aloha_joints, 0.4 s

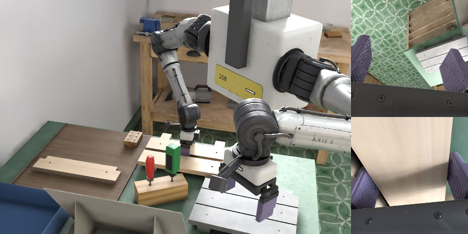R joints -34 68 -58 120 -5 -48 133, -8 -349 40, 0 0 -100, -78 -63 0, 92. L joints 108 71 -96 108 99 -98 37, 461 410 521, 0 0 -100, 0 -100 0, 94. Torso joints 542. Base. Camera 979 855 1088, -53 -69 -50, -80 60 2
[1.884, 1.238, -1.684, 1.877, 1.724, -1.714, 0.644, 1.00, -0.586, 1.182, -1.013, 2.093, -0.083, -0.842, 2.315, 0.98, 0.542, 0.000, 0.000, 0.000]

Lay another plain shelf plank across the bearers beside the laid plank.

[1.884, 1.238, -1.684, 1.876, 1.724, -1.715, 0.643, 1.00, -0.646, 1.201, -0.982, 2.091, -0.206, -0.764, 2.403, 0.98, 0.542, 0.000, 0.000, 0.000]
